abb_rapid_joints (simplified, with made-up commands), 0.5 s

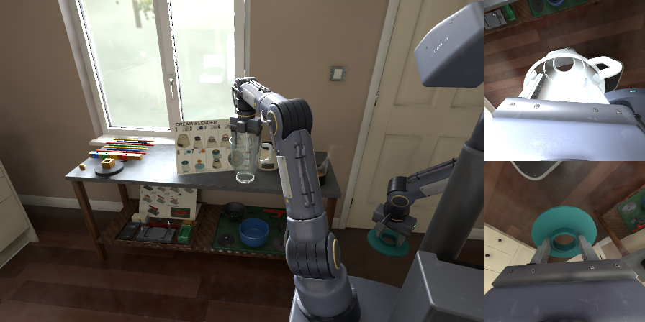R joints -34 31 10 123 -49 47 108, 343 -34 149, 23 -12 -97, 46 89 0, 55. L joints -3 18 -43 63 -4 91 137, 415 498 366, 0 0 -100, -9 -100 0, 80. Torso joints 431. Base. Camera -458 212 811, 83 29 -48, 33 -95 0
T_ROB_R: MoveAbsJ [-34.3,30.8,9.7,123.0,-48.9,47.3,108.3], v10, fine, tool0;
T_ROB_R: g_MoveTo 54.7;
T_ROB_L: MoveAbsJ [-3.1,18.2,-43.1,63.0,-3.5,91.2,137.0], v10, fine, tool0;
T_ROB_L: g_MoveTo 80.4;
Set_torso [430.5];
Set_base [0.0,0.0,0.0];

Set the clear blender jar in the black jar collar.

T_ROB_R: g_MoveTo 44.7;
T_ROB_L: MoveAbsJ [-3.1,18.2,-43.1,62.9,-3.5,91.3,137.0], v40, fine, tool0;
T_ROB_L: g_MoveTo 83.8;
Set_base [14.3,-15.3,0.2];
